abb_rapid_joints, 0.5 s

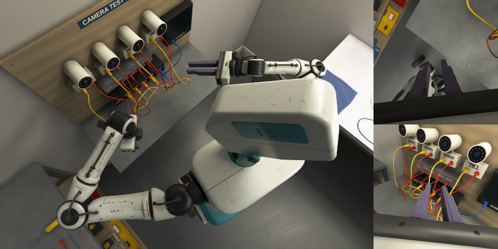R joints 73 62 -58 137 59 -45 -143, 471 -62 320, 65 69 -33, 73 -68 1, 24. L joints 88 68 -68 128 102 -106 -60, 337 281 184, 0 0 -100, 85 -52 0, 26. Torso joints 347. Base. Camera 53 242 1038, 27 -21 -94, -51 -86 4
T_ROB_R: MoveAbsJ [72.5,62.5,-57.9,137.3,59.4,-44.6,-142.6], vmax, fine, tool0;
T_ROB_R: g_MoveTo 23.7;
T_ROB_L: MoveAbsJ [88.4,68.5,-68.4,127.8,102.2,-106.2,-60.3], vmax, fine, tool0;
T_ROB_L: g_MoveTo 25.5;
Set_torso [347.3];
Set_base [0.0,0.0,0.0];

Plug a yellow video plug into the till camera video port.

T_ROB_R: MoveAbsJ [73.6,70.9,-57.2,137.6,81.0,-36.1,-161.4], vmax, fine, tool0;
T_ROB_L: MoveAbsJ [88.4,68.4,-68.5,127.9,102.1,-106.3,-60.2], vmax, fine, tool0;
Set_base [-0.1,0.0,0.0];
